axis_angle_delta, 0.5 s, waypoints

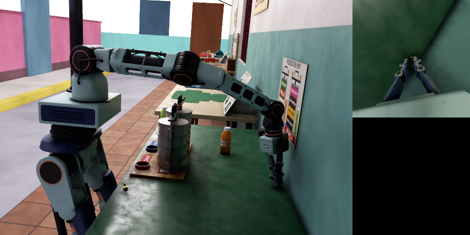R 751 44 29, 19 2 -98, 71 69 15, 14. Base. Camera 496 -1150 548, -12 96 -25, 99 13 5

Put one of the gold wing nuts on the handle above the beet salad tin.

position: -1.4 0.5 5.2; rotation: -0.67 0.72 -0.15 1.8; gripper: 0.0
base: 0.0 0.0 0.0
